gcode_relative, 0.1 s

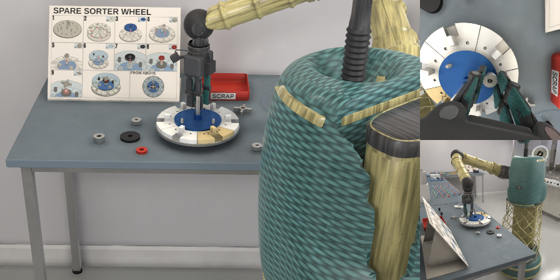R 774 -191 85, 0 0 -100, 38 -93 0, 26. Base. Camera -724 931 958, 69 -54 -47, -61 -79 2

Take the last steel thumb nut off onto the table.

G91 G1 X0.2 Y0.1 Z0.6 A-0.4 B0.0 C2.4 S0.0
